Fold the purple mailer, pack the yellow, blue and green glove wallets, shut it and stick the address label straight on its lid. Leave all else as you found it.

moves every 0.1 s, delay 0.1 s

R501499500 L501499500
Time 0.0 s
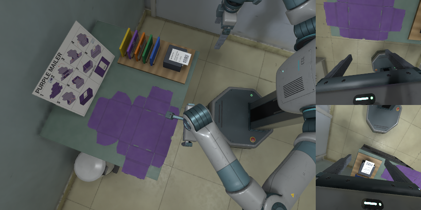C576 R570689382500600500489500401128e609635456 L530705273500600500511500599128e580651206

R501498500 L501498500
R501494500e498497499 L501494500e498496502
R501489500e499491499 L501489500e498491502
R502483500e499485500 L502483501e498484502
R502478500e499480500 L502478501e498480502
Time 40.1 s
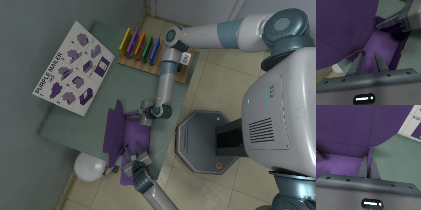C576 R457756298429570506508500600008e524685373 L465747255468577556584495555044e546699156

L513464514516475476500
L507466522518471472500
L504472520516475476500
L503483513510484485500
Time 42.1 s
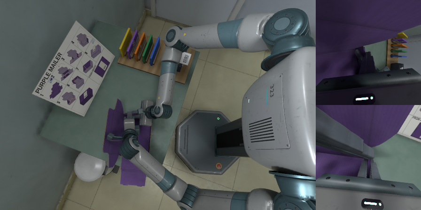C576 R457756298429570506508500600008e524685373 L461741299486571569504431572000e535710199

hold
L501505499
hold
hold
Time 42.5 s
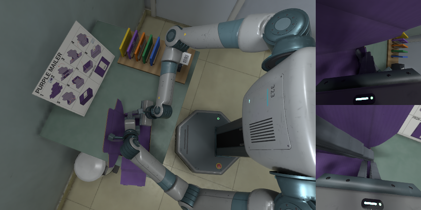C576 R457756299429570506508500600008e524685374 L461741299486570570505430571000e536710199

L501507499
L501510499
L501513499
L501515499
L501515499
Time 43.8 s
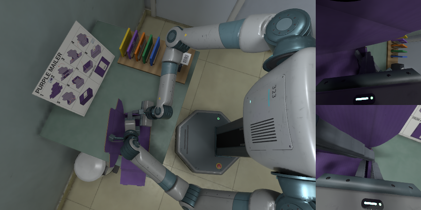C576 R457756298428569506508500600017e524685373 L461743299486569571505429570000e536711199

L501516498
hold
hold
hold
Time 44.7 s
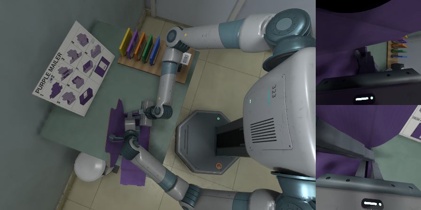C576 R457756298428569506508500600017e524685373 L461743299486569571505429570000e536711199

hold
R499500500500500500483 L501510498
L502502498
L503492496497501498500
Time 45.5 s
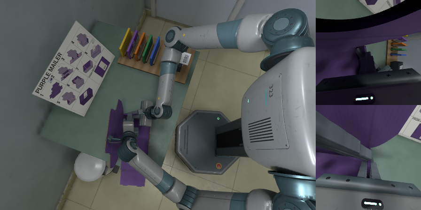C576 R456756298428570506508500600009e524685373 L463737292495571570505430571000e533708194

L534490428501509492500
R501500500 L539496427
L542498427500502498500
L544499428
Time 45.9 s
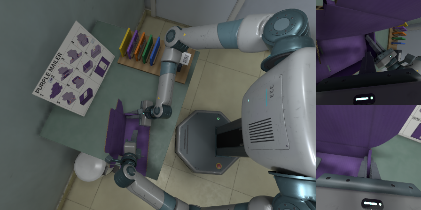C576 R456756298428569506508500600009e524685373 L474735268504571571505429570000e541706175

L544499429
L543501429
L541504432
L537517440e548486459
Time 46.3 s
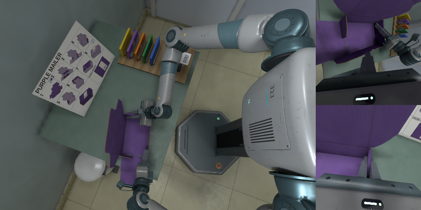C576 R457756298428570506508500600009e524685373 L487735243505571570505429571000e557702154

L529532452e541492475
L512547471
L494551487
L477537496
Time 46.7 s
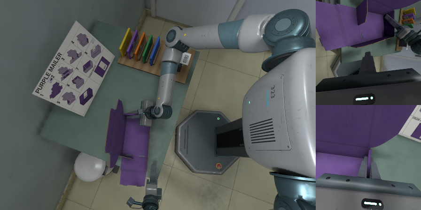C576 R457756298428569506508500600009e524685373 L493748230505570571505429570000e567701149

L467519499
L462504504
L463499511
L469498522
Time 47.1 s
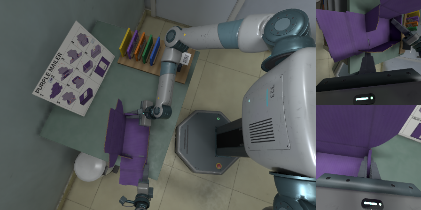C576 R456756299428569507510500600009e524685373 L481753231506570571505429570000e557703154

L476498530
L486498537
L497498540
L510499540
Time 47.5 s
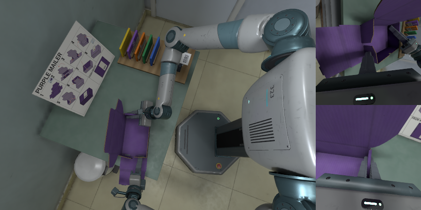C576 R456756298428570507509500600009e524685373 L475753242506571570505429571000e550705162

L519499535
L518500524
L509496512
L489481506
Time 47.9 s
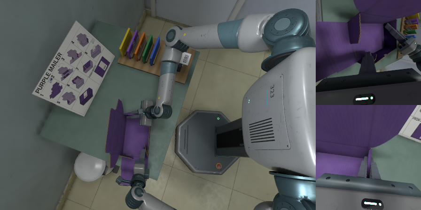C576 R457756298428569506508500600009e524685374 L480753251505571570505430571000e553707165

L473464501
L470450489
L477448472
L485461451e489480474
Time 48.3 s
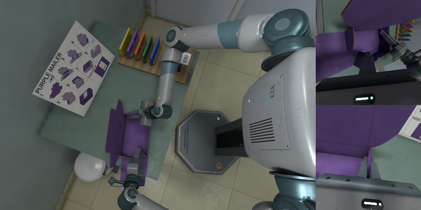C576 R456756298428570506508500600009e524685373 L472739249505571570505430571000e544703164

R501500500499500500500 L489477436
R501500501497500500500 L491493427501500500500
R501500501495500500500 L490500424502500500500
R501500502493500501500 L490504423504500500500
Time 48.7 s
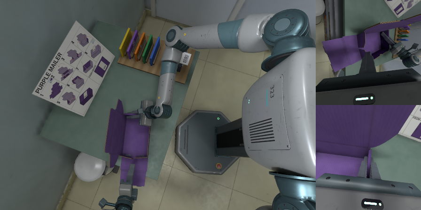C576 R457756298428569504508502600009e525685375 L467734226505570571505429570000e544696153

R501500502493500500500 L490505423506500500500
R501500502492500500500 L490508425508500500500
R501500502493500500500 L492513431510500499500
R501500502493500501500 L494525450512500499500
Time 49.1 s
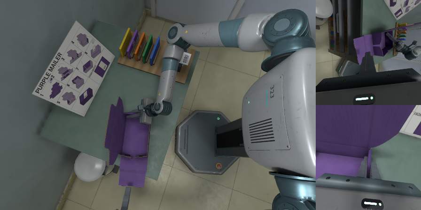C576 R457756299428569498508511599009e527685378 L463737200506563577505423563000e544690146

R501500502494500500500 L496536470514500499500
R501500502494500500500 L499542493513500500500
L502536521509500500500
L504529545
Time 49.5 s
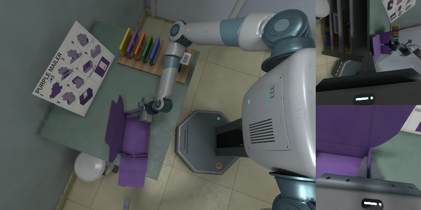C576 R457756299427569494508517598009e529685381 L461749194506550586504413550000e538692153

L504522560
R501500501501501500500 L504518562
R501500500504501500500 L504513555
R501500499507500500500e490497488 L503507546
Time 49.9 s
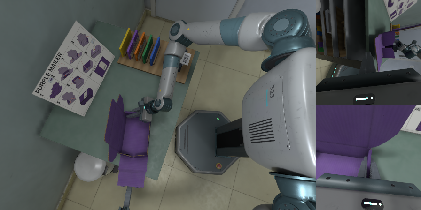C576 R457756299427569495508516598009e529685380 L463756213507550586504413550000e540699161

R500500498509500500500 L503502539
R500500498509500499500 L502497536
R500500499510500500500 L502489533
R501500499509500500500 L502484528
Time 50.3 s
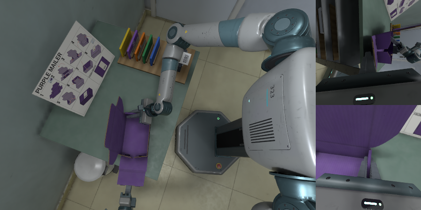C576 R457756299428569502508506599009e525684376 L464756226507550586504413550000e542702165

L502486518
R501500499503500500500 L502491509
L501496504
hold
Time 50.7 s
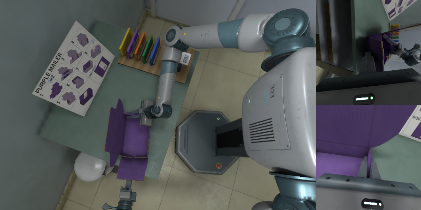C576 R457756298428569505508501600009e524684374 L464753230507550586504414550000e544703165

hold
hold
R501500500501500500500 L501491506500500500540
L501482512500500500540
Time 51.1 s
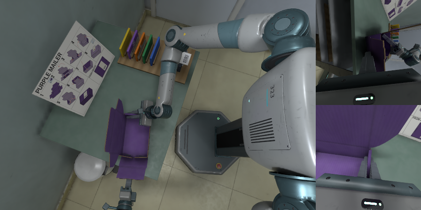C576 R457756298428569505508501600009e524684374 L464752230507550586504413550000e544703165

L502475520500500500540
L502473524499500500516
L503477528493500501500
L503484529485500501500
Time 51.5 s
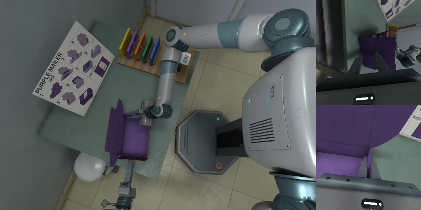C576 R457756298428569505508501600009e524684374 L465745237506552585504415552043e544704165

L502492525478500501500
L502497520474500501500
L502502515471501501500
R501500497 L502505512471500501500
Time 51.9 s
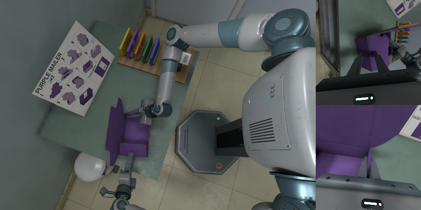C576 R457756299428569505508501600009e524684375 L465743244505574567505433574043e540701165

L501507509470500502500
L501509507470500502500
L501513505470501501500
L501517503470500501500
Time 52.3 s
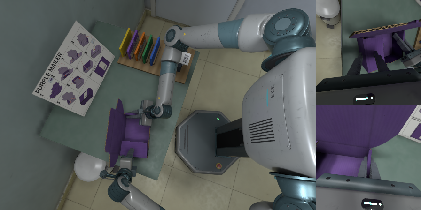C576 R457756299428569506508499600009e524684374 L465746246503593538507462592043e531698170

L501522499472500501500
L501525495475500501500
L501528490479500501500
L501529488483500501500
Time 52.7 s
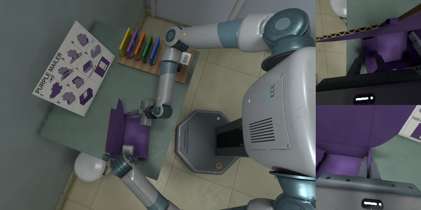C576 R457756298428569506508500600009e524684373 L465753245501600510507490599044e524697179

L501522489489500500500
hold
hold
hold
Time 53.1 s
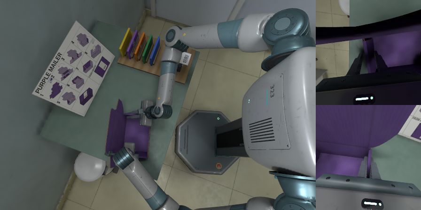C576 R457756298428569506508500600009e524684373 L465758243500600501507499600044e523698181

L501501499499500500460
L501501499499500500460
L501501498499500500461
hold
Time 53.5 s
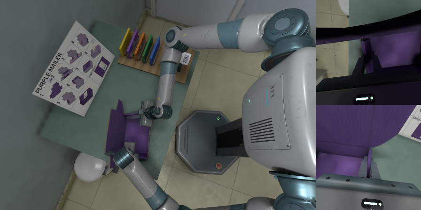C576 R457756298428569506508500600009e524684373 L465758243500600501508499600009e524698180

hold
L501502498
L501502495
hold
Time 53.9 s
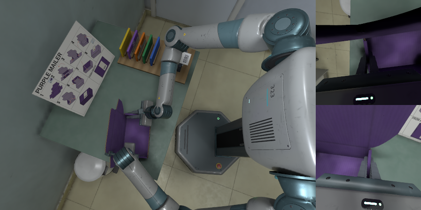C576 R457756298428569506508500600009e524684373 L465758242500600500508500600008e523698181

L501502495
hold
hold
hold
R500500502501500500510 L501502500
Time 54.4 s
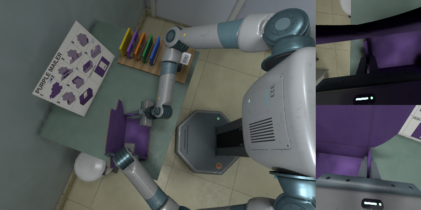C576 R457756298428569506508500600009e524684373 L465758242500600500508500600008e523698180

R500500502501500500509 L501502502
L501502503
R503496500500500500500
R517482499
